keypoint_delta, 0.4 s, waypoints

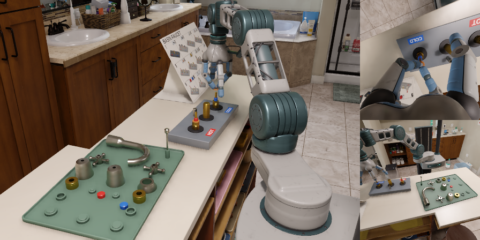R 136 459 1281, 0 100 0, -100 0 -8, 3, tips 0 -11 158, 97 0 156, 0 12 158, -97 0 156. Base. Camera 589, 0 43 90, 100 1 0

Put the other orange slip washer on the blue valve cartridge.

R501508501495501499504501500t500508497i500500500m500489495r500500500 B500500500
